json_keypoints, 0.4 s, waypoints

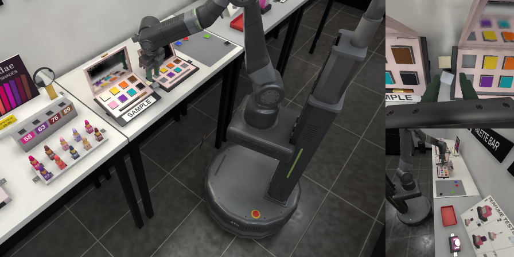R 524 135 914, 5 -1 -100, -12 -99 1, 37. Camera -49 921 1708, 28 -58 -77, -89 -45 1
{"arm": {"points": [517.2, 136.2, 1034.1, 527.1, 162.6, 914.1, 520.4, 106.5, 914.5]}}

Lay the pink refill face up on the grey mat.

{"arm": {"points": [487.8, 127.2, 1027.9, 507.7, 159.2, 910.5, 522.1, 104.5, 911.6]}}
